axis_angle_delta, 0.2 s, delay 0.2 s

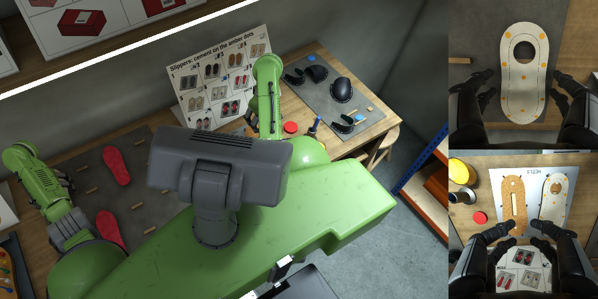R 441 -397 183, 0 0 -100, 0 100 0, 24, tips 18 -20 147, 18 20 146, -18 20 147, -18 -20 147. L 637 302 32, 0 -1 -100, 0 100 -1, 96, tips 19 56 146, 18 -56 147, -18 -56 146, -18 57 147. Base. Camera -151 92 1192, 47 -28 -84, -51 -86 0

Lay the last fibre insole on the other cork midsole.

right position: 0.0 0.0 0.0; thumb: 0.0 0.0 0.0; index: 0.0 0.0 0.0; middle: 0.0 0.0 0.0; ring: 0.0 0.0 0.0
left position: -0.1 0.1 -1.1; rotation: 0.69 0.63 -0.36 0.1; gripper: 9.7; thumb: 0.0 0.1 0.0; index: 0.0 0.0 0.0; middle: 0.0 0.0 0.0; ring: 0.0 0.0 0.0
base: 0.0 0.0 0.0
